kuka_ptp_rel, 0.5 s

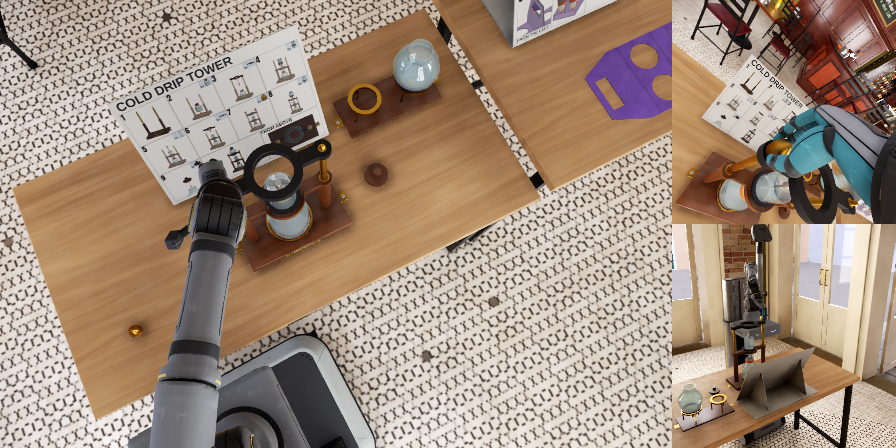R joints 8 -1 -23 107 17 39 -29, 457 -184 373, 0 0 -100, 98 -21 0, 17, tips 13 25 104, 19 53 105, 2 55 105. Torso joints 572. Base. Camera 134 -228 1210, 21 -12 -97, -48 -88 0

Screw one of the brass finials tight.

PTP_REL {A1 -2.98, A2 0.63, A3 9.68, A4 -0.58, A5 -46.06, A6 6.28, A7 78.94}
GRIP(1.8)
